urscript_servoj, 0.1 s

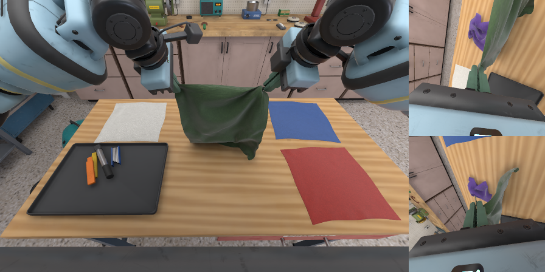R joints 101 39 -53 112 69 -101 150, 536 -170 1140, 50 16 -85, -86 -1 -51, 4. L joints 113 29 -69 108 71 -93 -16, 534 75 1137, 50 -18 -85, -87 -4 -50, 2. Torso joints 449. Base. Head 0 49. Camera 167 0 1360, 66 0 -75, 0 -100 0
servoj([1.7713, 0.6731, -0.9216, 1.9574, 1.1962, -1.7614, 2.6153]) # right
rq_move(246) # right
servoj([1.9779, 0.5102, -1.2116, 1.8820, 1.2379, -1.6163, -0.2736]) # left
rq_move(251) # left
set_torso([0.449])
set_base([0.000, 0.000, 0.0000])
set_head([-0.0012, 0.8491])

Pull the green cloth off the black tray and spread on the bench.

servoj([1.7387, 0.6890, -0.9307, 2.0258, 1.2293, -1.8004, 2.6446]) # right
rq_move(241) # right
servoj([1.9519, 0.5195, -1.2172, 1.9473, 1.2734, -1.6523, -0.2183]) # left
rq_move(255) # left
